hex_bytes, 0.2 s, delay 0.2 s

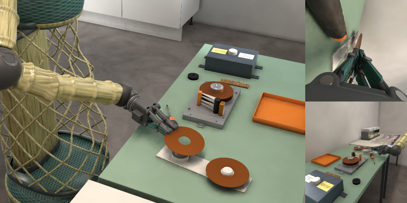R 79 816 1097, 71 13 -69, 9 -99 -10, 2. Camera 1701, 2 54 84, 100 -3 0

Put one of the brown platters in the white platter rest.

7E77F980780D7E2806FFF
